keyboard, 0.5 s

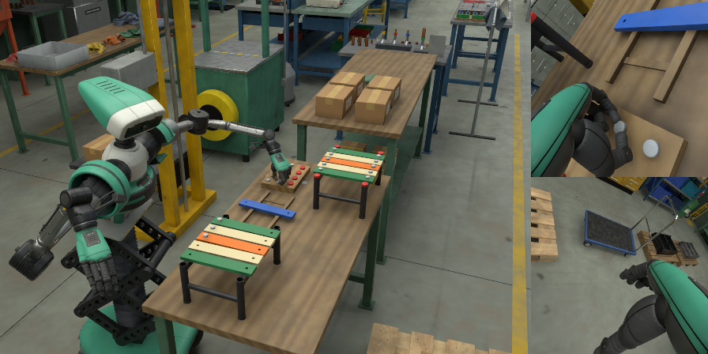R -433 873 1063, 0 100 1, 52 0 -85, 96, tips 15 -12 123, 21 106 124, 4 106 125, -13 107 122, -28 104 102. L 42 1155 2043, 0 100 0, -52 0 85, 5, tips 18 -32 106, 18 -60 107, 7 -43 70, -10 -40 62, -21 -39 56. Base. Camera 1179, -1 48 88, 100 2 0

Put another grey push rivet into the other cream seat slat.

L> r25 x3 thumb -1 3 1 index -1 -2 1 middle 0 -1 -3 ring 0 0 -2 little -1 -1 -1
